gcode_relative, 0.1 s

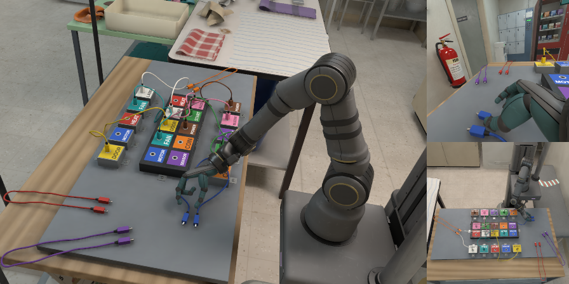R 433 34 56, 3 77 -63, 100 -6 -3, 19, tips 13 18 105, 13 63 105, 5 36 62. Base. Camera 339 651 780, 6 -77 -63, -98 -15 9

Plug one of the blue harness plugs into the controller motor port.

G91 G1 X0.7 Y3.3 Z-6.2 A0.4 B-0.6 C-0.1 S13.3
M100 (thumb) 0.1 2.0 0.0
M100 (index) 0.0 -1.8 0.0
